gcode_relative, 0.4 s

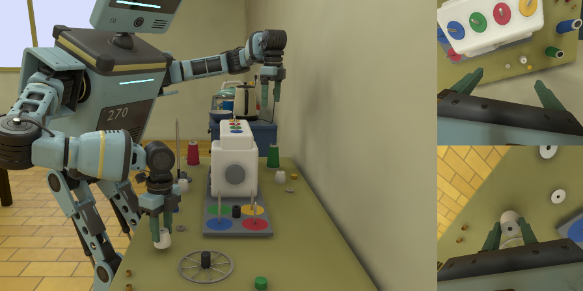R 476 -289 50, 0 0 -100, 4 100 0, 38. L 558 251 336, 0 0 -100, 0 100 0, 110. Base. Camera 1002 -937 517, -47 84 -27, 87 49 0

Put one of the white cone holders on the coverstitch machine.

T1 G91 G1 X8.5 Y61.4 Z48.6 A0.0 B-0.2 C3.6 S0.0
